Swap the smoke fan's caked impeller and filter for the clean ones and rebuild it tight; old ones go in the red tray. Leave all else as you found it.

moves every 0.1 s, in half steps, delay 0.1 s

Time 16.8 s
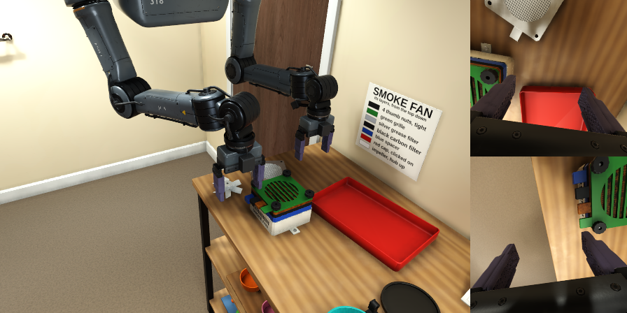C533 R504624411500600500589500546094e430582462 L562634471500600500589500546094e506587542

hold
R500494500 L500494500
R500480500e500482500 L500480500e500482500
R500468500e500464500 L500468500e500464500
R502464499e500460500 L502466499e500460500
R500476500e500472500 L500476500e500472500
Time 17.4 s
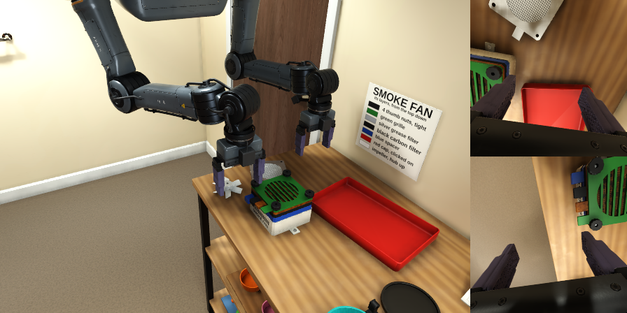C533 R504619411500600500589500546094e430578462 L562629471500600500589500546094e506583541

R500490500 L500488500e500488500
hold
hold
hold
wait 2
Le511500510
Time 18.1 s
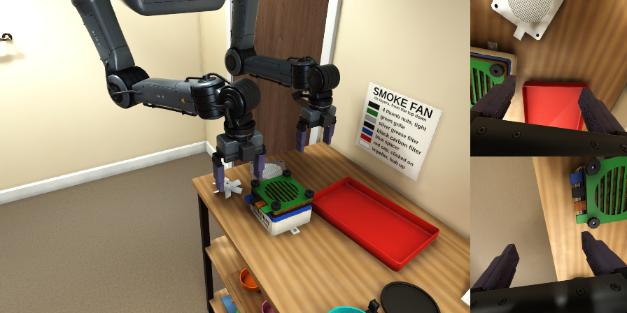C533 R504617411500600500589500546094e430575462 L562627471500600500589500546094e506580541

Le519500517
Le518500516
R495502503500502500460 L499500503e515500513
R474516510500514500460 L494498512e502498519
R447532519500528500460 L490498527
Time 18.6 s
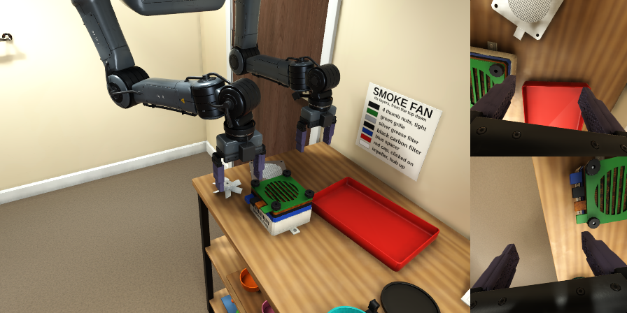C533 R504617411500600500589500545094e430575463 L562627471500600500589500546094e510580545

R421544529500540500500 L485496538
R405548534500550500460 L484494545
R398546537500554500465 L484494550
R398540537500554500500 L484494550
R399534535500552500500 L485494547
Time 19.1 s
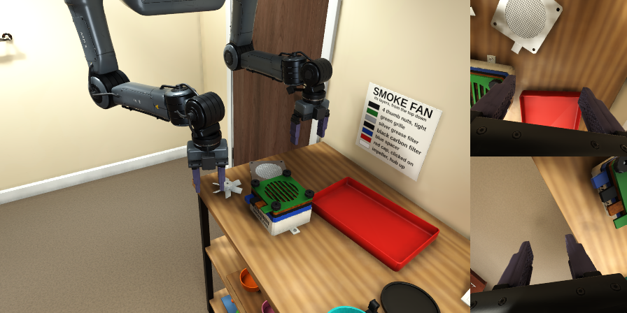C533 R482628419500600500600500507042e410580474 L559625482500600500589500546094e504578553

R399528535500554500500 L485494547
R399522535500554500500 L483492548
R402516535501552502500 L485492547
R417510530501544502500 L488496541
R437504521498534501500 L490496529
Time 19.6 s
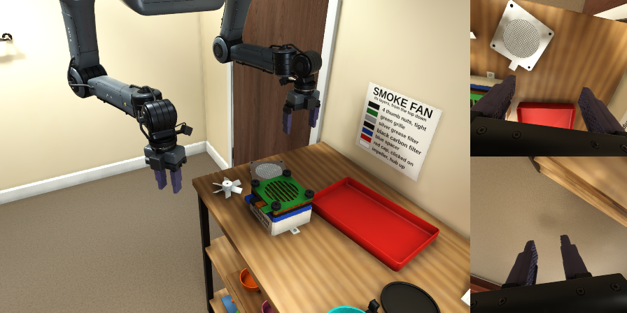C533 R454635429501600500590500457036e389578491 L554623495500600500589500546094e493573562

R466500512500518500500 L494498516
hold
R502500499
hold
L500500500
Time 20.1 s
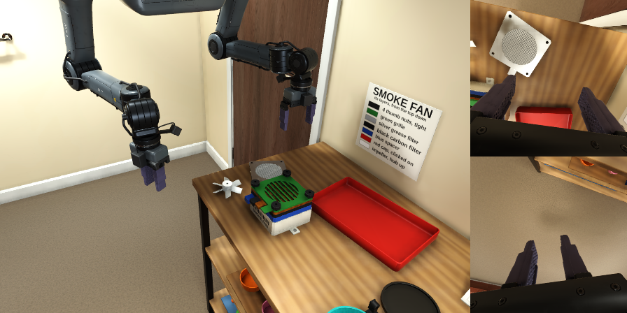C533 R446635432501600500582500443036e384576497 L553623499500600500589500546094e490571564

B501499504
B502496512
B503494520
R499500498 B504491528
B506489536
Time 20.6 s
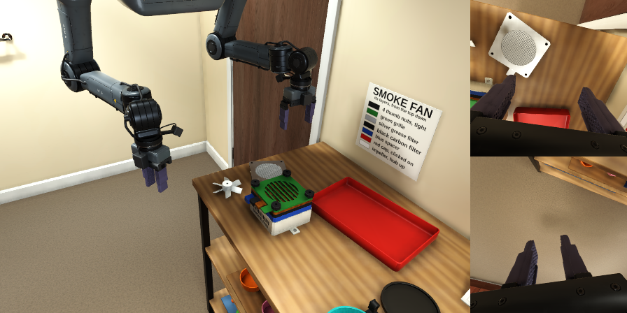C533 R447635431500600500584500446036e384576493 L552623501500600500587500549094e487571564

B508486543
B509484550
B509483556
B510482562
B512480567
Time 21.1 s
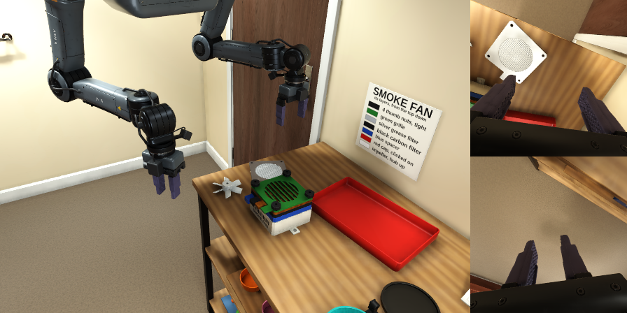C533 R458635423500600500592500462036e384576473 L549623510500600500578500563094e474571561

B513478571
B513477575
B514476578
B514476580
B515476581
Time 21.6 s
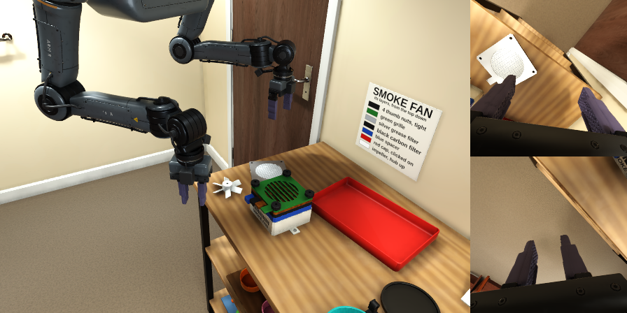C533 R477636415500600500599500489036e392576443 L540623524500600500557500582094e454571552

B515475581
B514475581
B514476579
B514477577
B513478573
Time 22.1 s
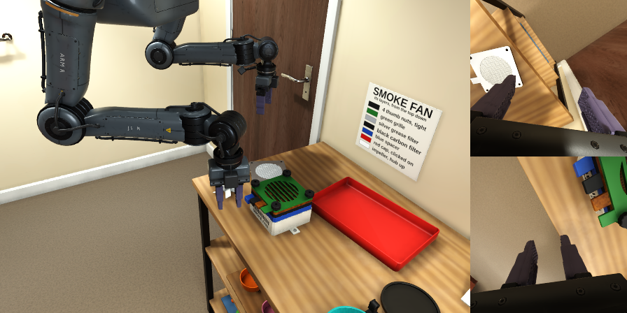C533 R500636412500600500598500520036e411576413 L526623536500600500529500596094e436571536

B512479569
B511480565
B511482560
B510484554
B508486548
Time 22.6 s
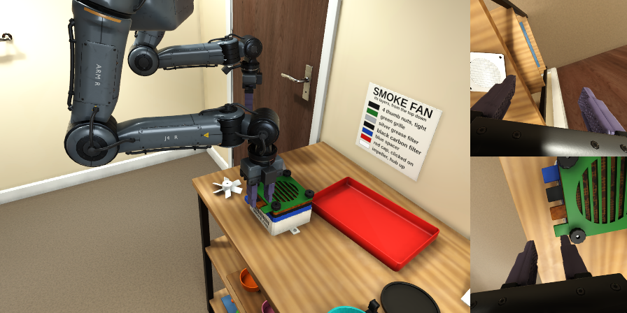C533 R519635416500600500590500544036e433576394 L513623542500600500504500600094e426571519

B506487541
B505489533
B504492525
B503495517
B502498509
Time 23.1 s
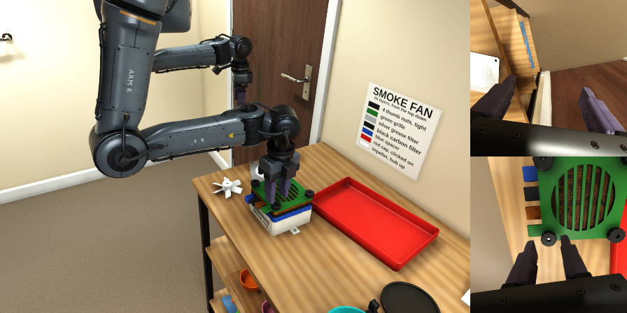C533 R529635420500600500582500557036e447576386 L505623544500600500489500599094e421571508

hold
hold
hold
hold
hold
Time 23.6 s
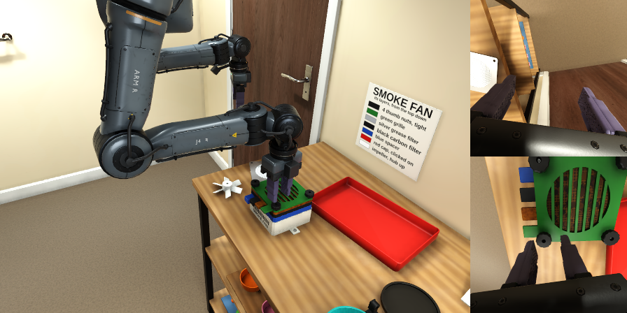C533 R530635421500600500581500558036e448576385 L504623544500600500487500599094e421571507

R496504497500528500500
R493510494500560500500
R492518493500586500500
R495524494500604500500
R498524496500612500500
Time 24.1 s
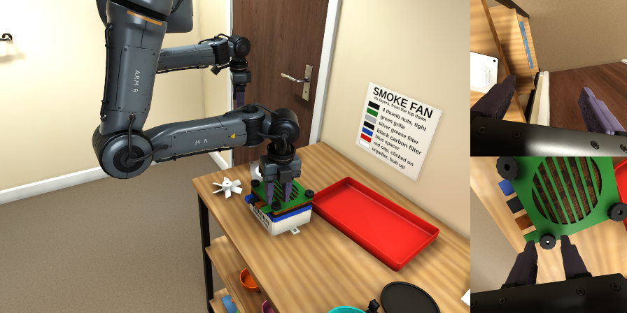C533 R529638420500600501599500511036e448576385 L504623544500600500487500599094e421571507

R498518501500614500500
R498514501498614501500
R499512498498612501500
R502510499500612500500
R500508500500608500500e508504523
